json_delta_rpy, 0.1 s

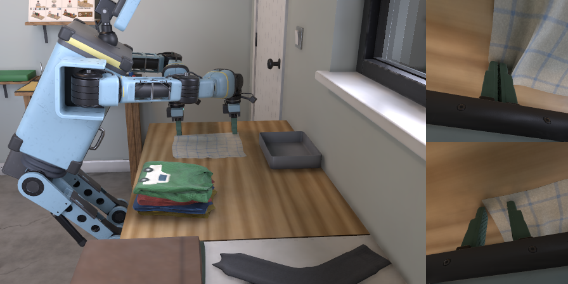R 617 58 16, 4 -4 -100, -15 -99 3, 30. L 381 63 14, 4 0 -100, -13 -99 -1, 2. Base. Camera 229 -1565 602, 17 92 -36, 98 -18 0

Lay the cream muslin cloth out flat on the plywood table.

{"right": {"position": {"x": -0.8, "y": 0.5, "z": -1.3}}, "left": {"grip": 0.03}}
